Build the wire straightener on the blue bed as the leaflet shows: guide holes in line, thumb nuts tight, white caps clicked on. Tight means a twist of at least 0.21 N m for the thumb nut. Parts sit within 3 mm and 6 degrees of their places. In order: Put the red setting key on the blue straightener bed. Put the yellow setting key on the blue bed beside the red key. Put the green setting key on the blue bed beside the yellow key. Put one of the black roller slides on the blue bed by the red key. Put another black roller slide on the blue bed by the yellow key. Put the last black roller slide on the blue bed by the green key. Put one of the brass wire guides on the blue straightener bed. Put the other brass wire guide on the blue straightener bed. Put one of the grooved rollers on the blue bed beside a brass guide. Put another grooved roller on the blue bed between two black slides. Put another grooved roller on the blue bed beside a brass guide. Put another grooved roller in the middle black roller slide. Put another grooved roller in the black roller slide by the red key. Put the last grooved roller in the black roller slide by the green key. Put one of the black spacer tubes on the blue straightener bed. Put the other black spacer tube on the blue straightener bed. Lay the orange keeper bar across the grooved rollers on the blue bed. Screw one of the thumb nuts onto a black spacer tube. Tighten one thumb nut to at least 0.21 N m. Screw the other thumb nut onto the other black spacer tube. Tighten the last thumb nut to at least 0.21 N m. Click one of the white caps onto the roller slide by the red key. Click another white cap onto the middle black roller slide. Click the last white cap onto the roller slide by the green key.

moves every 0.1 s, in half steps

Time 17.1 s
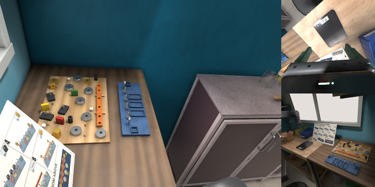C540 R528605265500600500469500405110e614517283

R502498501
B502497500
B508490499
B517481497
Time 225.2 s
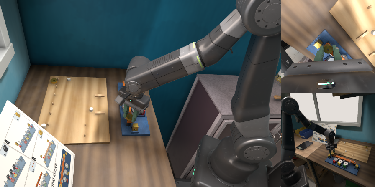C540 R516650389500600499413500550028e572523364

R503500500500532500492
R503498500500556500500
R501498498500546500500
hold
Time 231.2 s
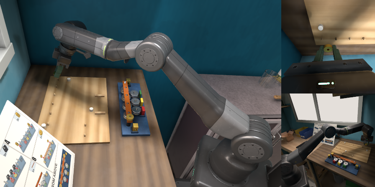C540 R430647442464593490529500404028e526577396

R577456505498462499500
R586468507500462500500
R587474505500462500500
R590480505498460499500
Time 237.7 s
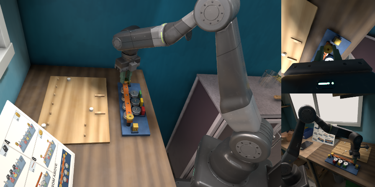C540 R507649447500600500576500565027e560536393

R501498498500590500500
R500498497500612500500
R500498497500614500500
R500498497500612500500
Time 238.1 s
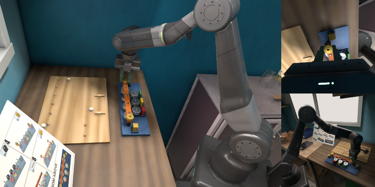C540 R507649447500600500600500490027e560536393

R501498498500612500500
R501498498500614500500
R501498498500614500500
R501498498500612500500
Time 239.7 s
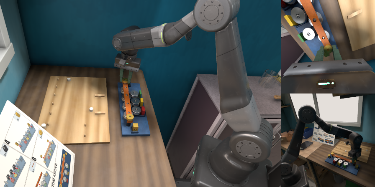C540 R507649447500600500404500528027e560536393

R500498497500612500500
R500498497500612500500
R500498497500614500500
R500498497500614500500
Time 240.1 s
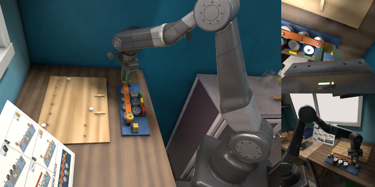C540 R507649447500600500456500590027e560536393

R500496497500612500500
R500496497500612500500
R500496497500606500500
R500496497500568500500
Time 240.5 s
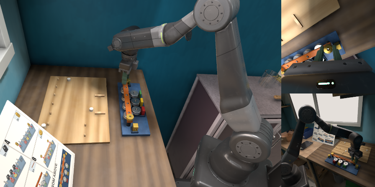C540 R507649447500600500524500597027e560536393

hold
R500496497500504500500
hold
hold
R500496497500498500511
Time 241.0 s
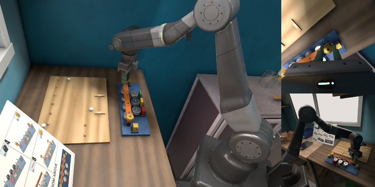C540 R507649447500600500536500593027e560536393

hold
hold
hold
R501500498500492500500
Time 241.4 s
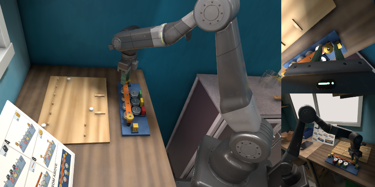C540 R507649446500600500535500594038e560536393

R501500498500456500500
R501498498500418500500
R501498498499398502500
R501498498499394502500
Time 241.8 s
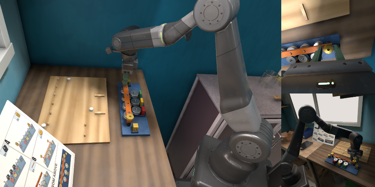C540 R507649446500600500486500599038e560536393

R503498500502394501500
R503498500502394501500
R501498498500392500500
R501500498500392500500
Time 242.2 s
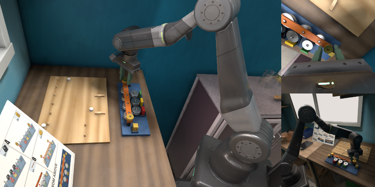C540 R507649447500600500420500560038e560536393

R501500498500394500500
R501498498500394500500
R501498498500394500500
R501498498500394500500
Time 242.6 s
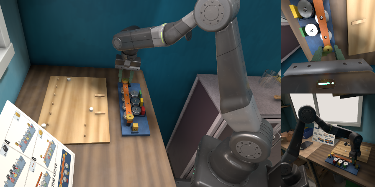C540 R507649447500600500401500486038e560536393

R501498498500394500500
R501498498500394500500
R501498498500392500500
R501498498500392500500
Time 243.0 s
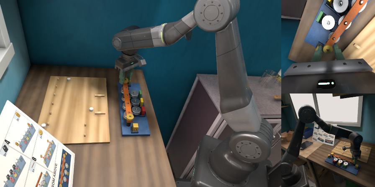C540 R507649447500600500440500420038e560536393

R501498498502394501500
R501498498502394501500
R501498498500394500500
R501500498500394500500
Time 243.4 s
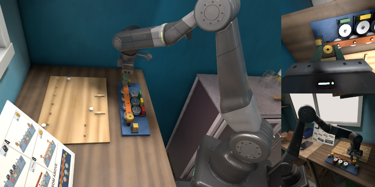C540 R507649447500600500505500400038e560536393

R501500498500394500500
R501498498500392500500
R501498498500392500500
R501498498502394501500
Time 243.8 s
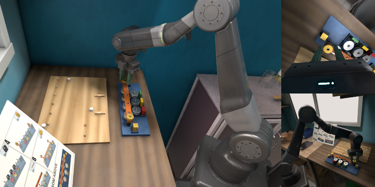C540 R507649447500600499574499433038e560536393

R501498498502394501500
R501498498500394500500
R501498498500394500500
R501498498500400500500
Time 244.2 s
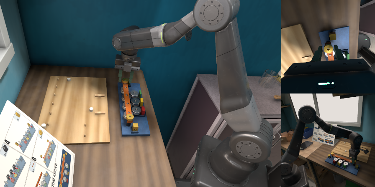C540 R507649447500600500599500514038e560536393

R501498498500436500500
hold
hold
R501498498502500501462
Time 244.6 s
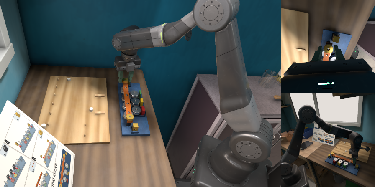C540 R507649447500600500591500541038e560536393

hold
hold
hold
hold
hold
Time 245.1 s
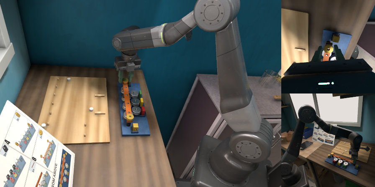C540 R507649447500600500591500542038e560536393

hold
hold
hold
hold
R501498498499508502500
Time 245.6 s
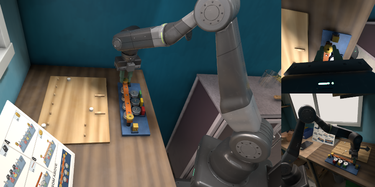C540 R507649447500600500591500541027e560536393

R501498498499544502500
R500498497500584500500
R500498497500602500500
R500498497499606502500
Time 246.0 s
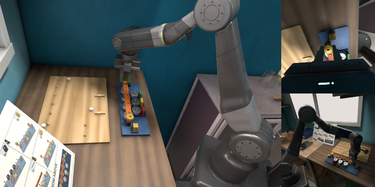C540 R507649447500600500600500502027e560536393

R500498497500606500500
R500498497500606500500
R500498497499606502500
R501498498500608500500
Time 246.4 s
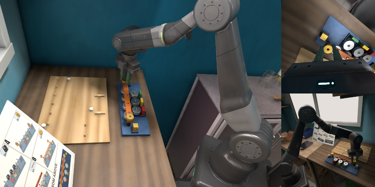C540 R507649447500600500565500424027e560536393

R501498498500608500500
R500498497500606500500
R500498497500606500500
R501498496500608500500
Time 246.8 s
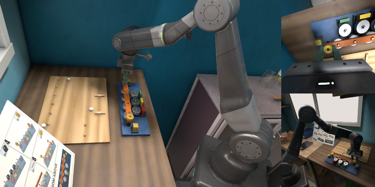C540 R507649447500600500493500400027e560536393

R501498496500608500500
R501498496500606500500
R500498497500606500500
R500498497500606500500
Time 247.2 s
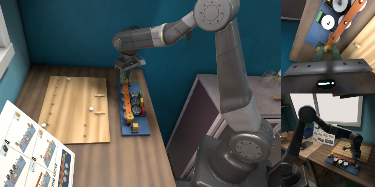C540 R507649447500600500424500435027e560536393

R500498497500608500500
R501498496500608500500
R501498496500606500500
R501498496500606500500
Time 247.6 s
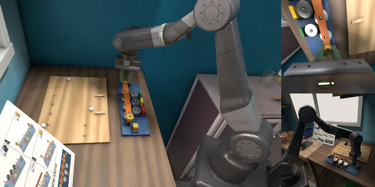C540 R507649447500600500400500508027e560536393

R501498496500606500500
R500498497500606500500
R500498497500608500500
R500498497500608500500
